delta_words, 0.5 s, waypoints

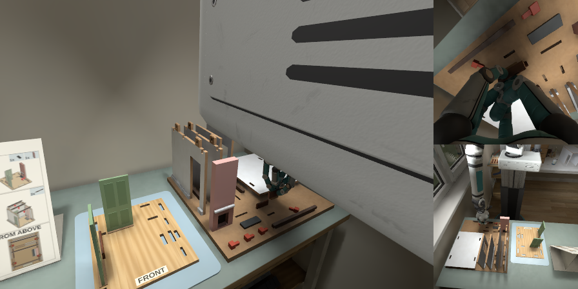R 209 366 573, 0 100 0, -53 0 85, 4, tips 0 -8 146, -20 7 92, 6 9 147, -7 9 147, 14 4 119. Base. Camera 469, 2 36 93, 100 -5 0

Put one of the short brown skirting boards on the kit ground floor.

R left 12 up 149 near 31 cw 5 tipright 1 close 4t500513492i500499502m495492495r505492495l502500497
